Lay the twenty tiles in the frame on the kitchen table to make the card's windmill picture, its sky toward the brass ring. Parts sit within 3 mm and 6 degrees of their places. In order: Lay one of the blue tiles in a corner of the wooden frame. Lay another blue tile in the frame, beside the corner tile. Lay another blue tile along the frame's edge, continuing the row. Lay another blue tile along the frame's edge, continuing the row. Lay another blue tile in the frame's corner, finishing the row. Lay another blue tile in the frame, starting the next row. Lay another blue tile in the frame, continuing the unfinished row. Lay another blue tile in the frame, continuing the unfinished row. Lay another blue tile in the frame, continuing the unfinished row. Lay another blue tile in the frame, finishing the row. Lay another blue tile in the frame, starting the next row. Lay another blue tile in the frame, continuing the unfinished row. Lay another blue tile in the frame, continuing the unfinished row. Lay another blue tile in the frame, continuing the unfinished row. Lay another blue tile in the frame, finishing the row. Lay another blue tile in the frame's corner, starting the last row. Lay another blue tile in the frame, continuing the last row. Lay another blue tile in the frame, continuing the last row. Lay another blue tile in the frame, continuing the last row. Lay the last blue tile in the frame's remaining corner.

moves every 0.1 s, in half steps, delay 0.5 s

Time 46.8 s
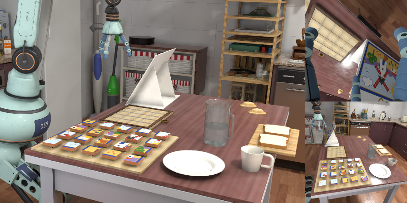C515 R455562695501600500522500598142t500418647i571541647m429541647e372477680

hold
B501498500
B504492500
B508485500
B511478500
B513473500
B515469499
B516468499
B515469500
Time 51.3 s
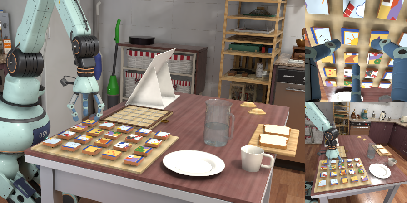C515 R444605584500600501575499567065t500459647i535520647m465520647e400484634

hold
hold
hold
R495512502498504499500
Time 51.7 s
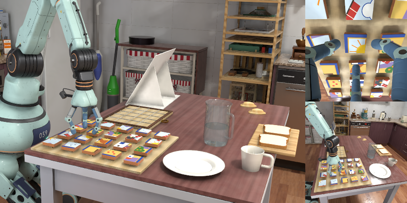C515 R444615581500600501579500562065t500459647i535520647m465520647e406489627

R492524503498506499500
R495526502500504500500
R497522501i499500500m501500500
R500516500t500504500i495497499m505497499
R500512500t500505500i495497500m505497500
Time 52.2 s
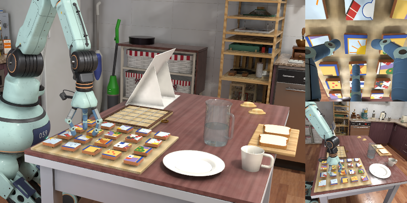C515 R444616581500600500578500562065t500459647i535520647m465520647e407489626

Rt500506500i497498500m503498500
Rt500504499i495497499m505497499
Rt500506499i492495498m508496498
Rm507496498
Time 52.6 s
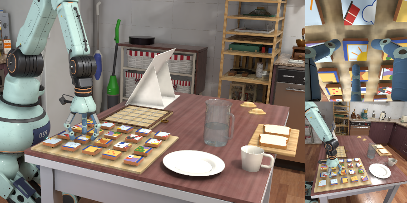C515 R443621581500600500580500560065t500459647i535520647m465520647e409491624

Rt500506499i492494498m506497499
R500498500
R500488500
R501476503500502500500
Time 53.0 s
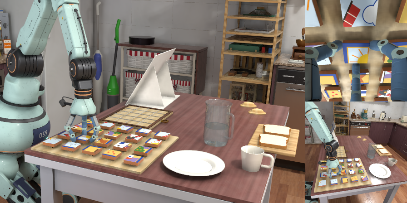C515 R443622581500600500580500560055t500464647i531518647m470517646e409491623

R510466513500506500500
R522460529500514500500
R538460553500528500500
R553466575500542500500
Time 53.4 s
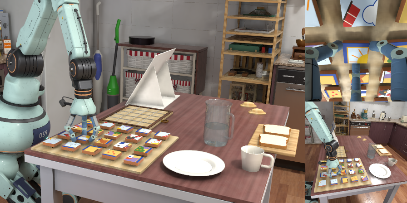C515 R443622581500600500580500560051t500464647i529518646m473516646e409491624

R561474587500556500500
R564480590500570500500
R566484591501582498500i493493497
R566490591503588499500
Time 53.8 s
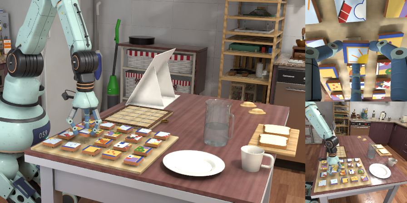C515 R445615584500600500584500555051t500464647i529518647m473516646e406488628

R567492593503590497500
R568496592503590497500
R568496592504592495500
R566498591504590495500
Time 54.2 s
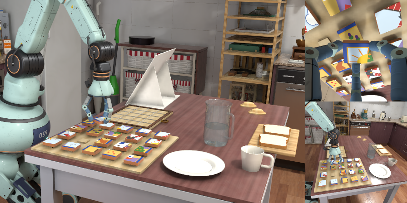C515 R458609602500600499599501516051t500464647i529518647m473516646e406486637

R567500593507590494500
R567502593509592495500
R567504593510592496500
R566506591510590496500
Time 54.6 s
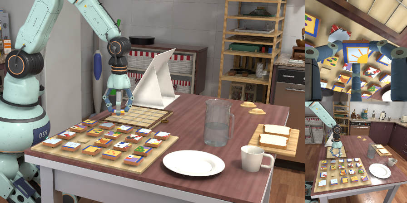C515 R472607623500600499587499450051t500464647i530517646m473515646e410487642

R566508591510590496500
R567512593512590497500
R564514590512582497500
R562518585512576497500
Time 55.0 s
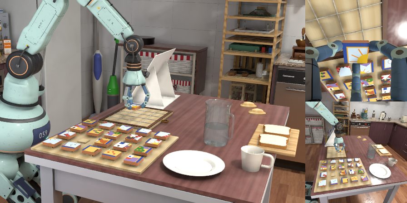C515 R487607643504600502535500406051t500464647i530517646m473515646e417490647

R552522572510562498500
R543524557510550498500
R528522536507534499500t500507498i494493498
R516520520504520500500
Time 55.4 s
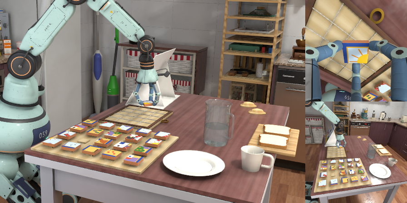C515 R501608664508600505468507406051t500464647i530517646m473515646e425496653

R505512509503508499500
hold
R500500500501500498500
hold
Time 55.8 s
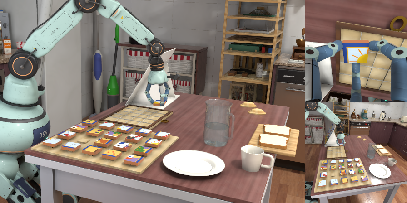C515 R513612680512599507428514432051t500464647i530517646m473515646e434503660

hold
R503512497502500501500
R506522496
R505524498502500501500
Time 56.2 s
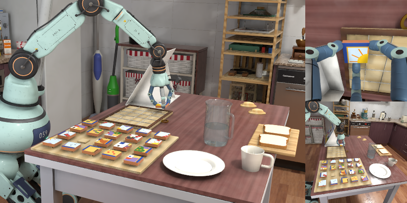C515 R515615683513599508422515439051t500464646i530517646m474516646e436506661

R500520500i493494498m503497498
R498514499
R500510500
R500506500
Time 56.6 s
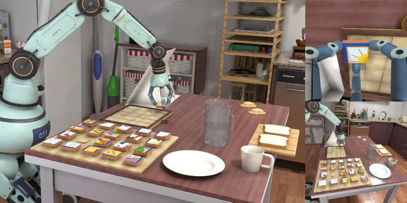C515 R515616683514599509422516440051t500464646i530517646m474516646e436506661

R498504499t500505499i494495499
R496502498t500502500i498498500m501499500
R498500499500498500500t500499500i501501500m499501500
R497500501500496500500t500497500i503502500m497502500
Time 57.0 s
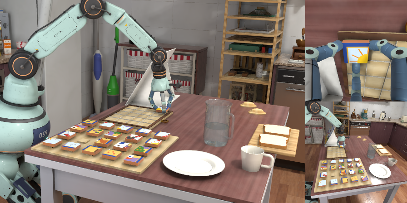C515 R516621682513599510422516440051t500464646i530517646m473515646e438508661

R497500501500496500500t500495500i505502500m496503500
Rt500495500i505502500m493504501
Rt500498500i503502500
hold
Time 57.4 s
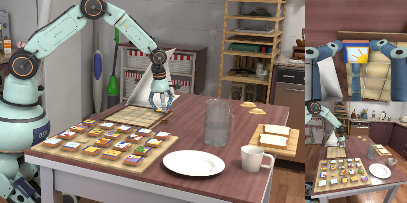C515 R515622682513599510422516440052t500464647i530517647m473515645e438509661

Rm498501500
R500498500
R500488500
R502478496
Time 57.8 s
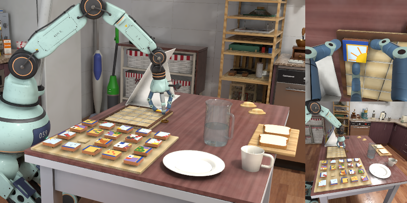C515 R515622682513599510423516438062t500459647i534519647m469518646e438509661

R499466482500498500500
R497458462497496501500
R495460430497494503500
R492466406496490505500
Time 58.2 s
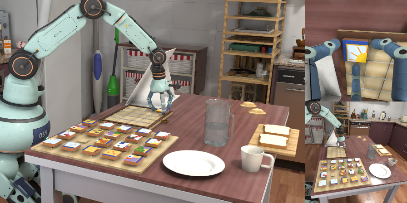C515 R515621682513599510423516438066t500458647i535520647m465520646e438508661

R491476392495488507500
R492482386493486506500
R490490385493484506500
R491492383493482506500
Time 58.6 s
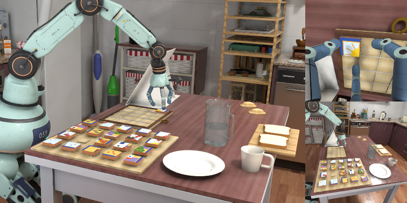C515 R515613676513599509425515436066t500458647i535520647m465520646e435505659

R491496383493482506500
R491498383492482508500
R490502385493482506500
R491504383494482504500
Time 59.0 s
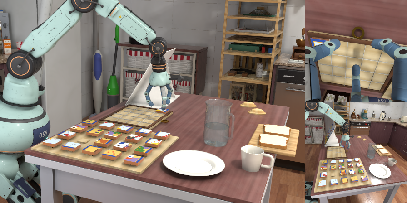C515 R513608652508599506431510428066t500458647i535520647m465520646e433502650

R492506386496484505500
R491508383497484503500
R491514388497484501500
R489518391498484499500
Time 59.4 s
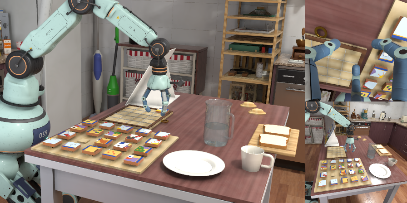C515 R510607626503600503441504419066t500458647i535520647m465520646e433504641

R491522407498486499500
R494524426498488499500
R496524453498492499500
R497520475
